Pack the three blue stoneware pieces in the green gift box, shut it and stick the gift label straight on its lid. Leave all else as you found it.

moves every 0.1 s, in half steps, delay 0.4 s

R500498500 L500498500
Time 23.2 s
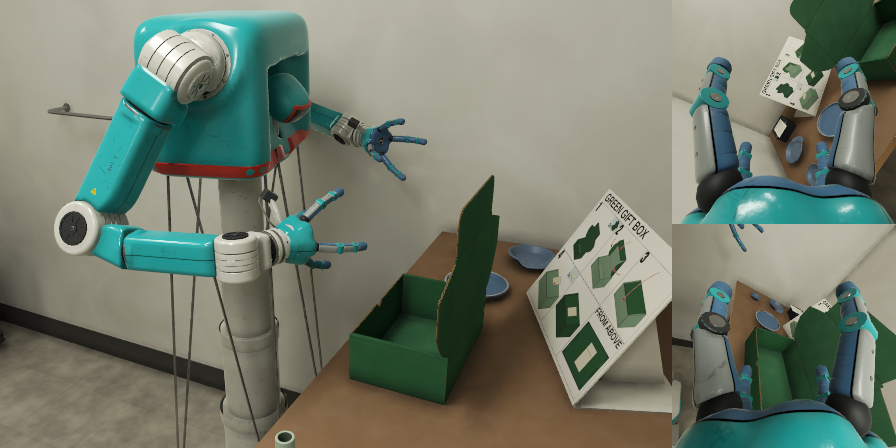C521 R496602506569507572571516431126t500427623i572500623m500572623r428500623e392597494 L538593615562507422422514439126t500573623i573500623m500427623r427500623e456576709

hold
L501494494501502494500
L500486486503506486500
L500478476504510478500
L498472465507514468500
L495466457509518460500
L492460450510522452500
L488456443511524442500
L480454436512528433500
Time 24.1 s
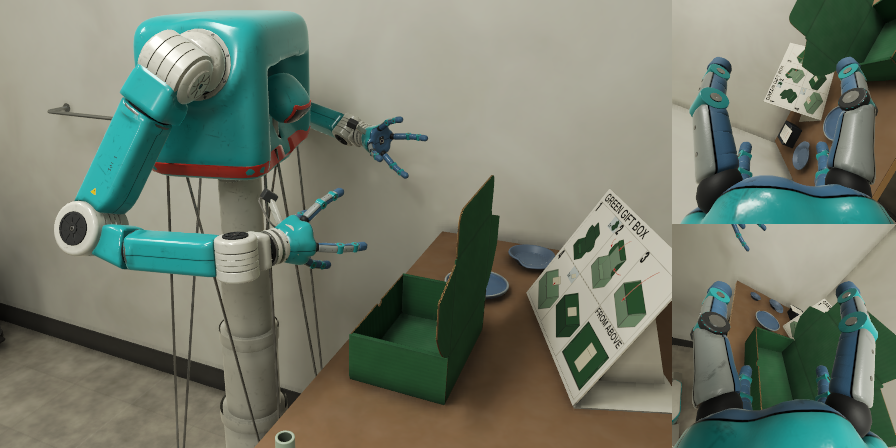C521 R496602506569507572571516431126t500427623i572500623m500572623r428500623e392597494 L538590612559502420421523443126t500573623i573500623m500427623r427500623e458577708

L471454433512530426500
L461456430512532419500
L453460428512534412500e577510467
L447468430512536404500
L443480435510538401500
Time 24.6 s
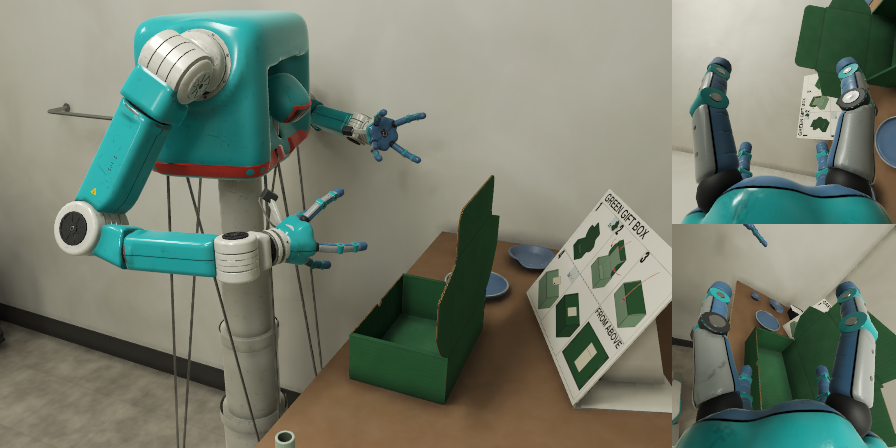C521 R496602506569507572571516431126t500427623i572500623m500572623r428500623e392597494 L535579597539487409433564463126t500573623i573500623m500427623r427500623e470581705

L439490440508542395500
L439504447507544393500
L445516455505546390500
L453528464505546390500
L466538472503550388500
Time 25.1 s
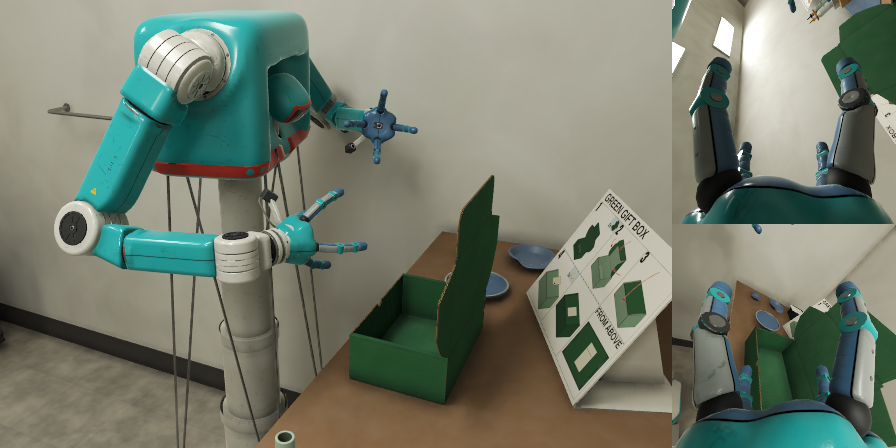C521 R496602506569507572571516431126t500427623i572500623m500572623r428500623e392597494 L521570578493485401500599485126t500573623i573500623m500427623r427500623e492583696

L482544481505552390500
L499548488507554393500e579440448
L517546493506554396500e573434447
L535540498509554399500e564432449
L549532500511552407500e555432450
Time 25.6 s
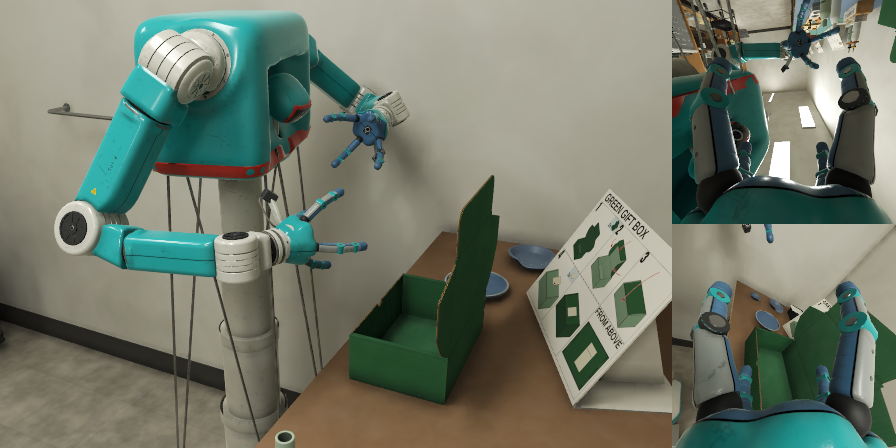C521 R496602506569507572571516431126t500427623i572500623m500572623r428500623e392597494 L507576567455516412574562474126t500573623i573500623m500427623r427500623e516575683

L560522502515550412500
L567512502515546417500
L570502503516542424500
L569492501517538433500
L566484501519534439500
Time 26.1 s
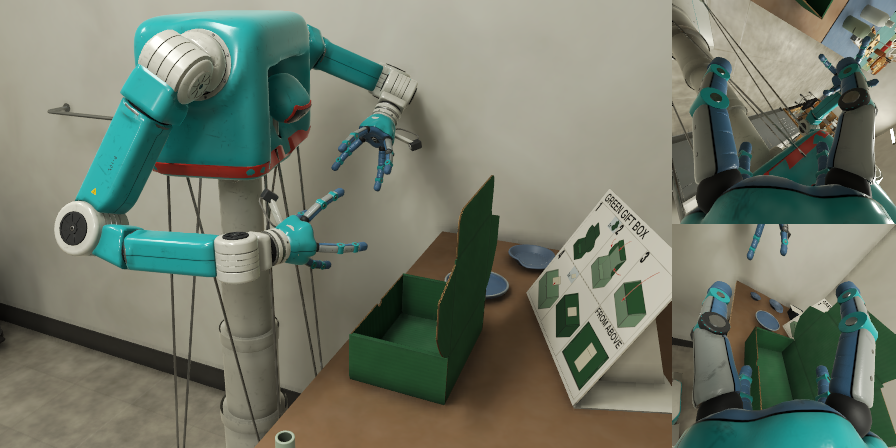C521 R496602506569507572571516431126t500427623i572500623m500572623r428500623e392597494 L513590565463572442569480431126t500573623i573500623m500427623r427500623e534558669

L560478500517528447500
L552476498515524455500
L543476499513520462500
L532480500510514472500
L522484500506508481500
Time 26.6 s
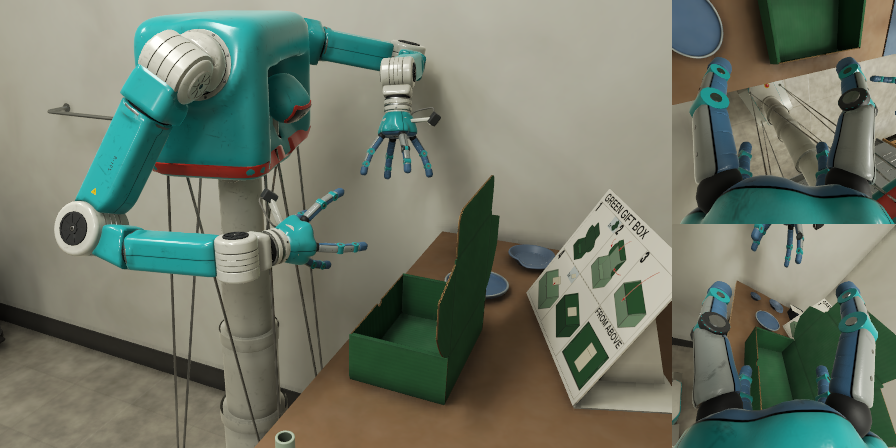C521 R496602506569507572571516431126t500427623i572500623m500572623r428500623e392597494 L533591566504593463515463408126t500573623i573500623m500427623r427500623e542542658

L512490499503504491500
hold
hold
hold
hold
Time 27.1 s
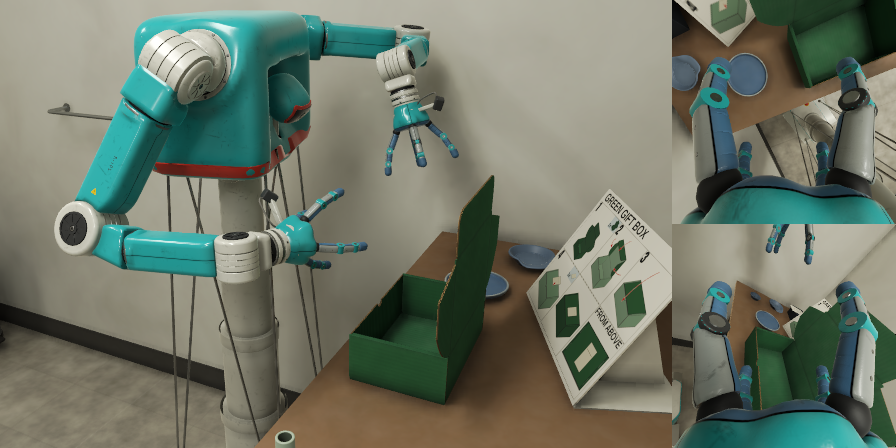C521 R496602506569507572571516431126t500427623i572500623m500572623r428500623e392597494 L544586566528591471490472404126t500573623i573500623m500427623r427500623e544533653

L498496501
hold
L498496501
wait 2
B500500499
B499500493
B496500481
L497496499 B493500467
B491499455
